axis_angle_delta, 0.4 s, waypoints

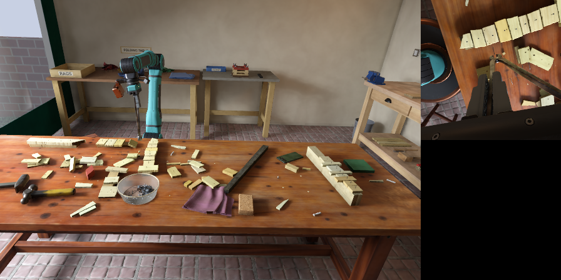R 415 6 1044, 9 16 -98, 100 0 9, 7. Base. Camera 1882 379 1543, -90 3 -44, 2 100 4

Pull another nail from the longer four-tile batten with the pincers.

position: -4.4 -14.6 3.1; rotation: -0.19 -0.06 0.98 1.2; gripper: 0.0
